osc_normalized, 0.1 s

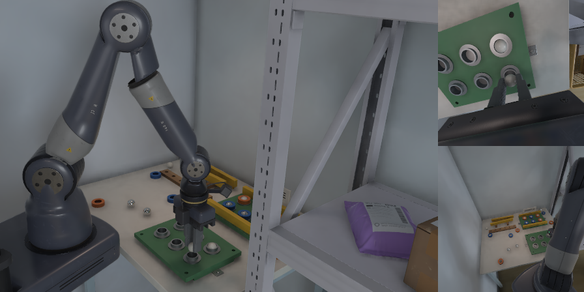R 251 -254 866, 0 0 -100, -31 -95 0, 23. Base. Camera -501 -753 1481, 81 47 -36, 52 -85 5

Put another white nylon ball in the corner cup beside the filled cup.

[0.001, 0.006, -0.029, 0.000, 0.000, 0.000, 1.00, 0.000, 0.000, 0.000]
